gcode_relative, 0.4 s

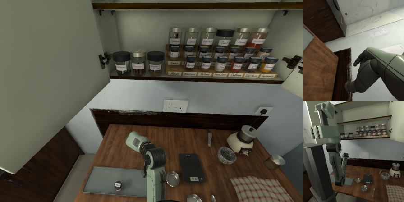R 434 277 381, 59 21 -78, -1 97 25, 43, tips 19 13 149, 19 99 150, 8 52 89, -13 48 80. Base. Head 24 38. Camera 109 35 1004, 72 32 -62, 40 -92 0

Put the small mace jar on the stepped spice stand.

G91 G1 X-44.0 Y42.9 Z-53.1 A-4.1 B-0.9 C-2.5 S43.4
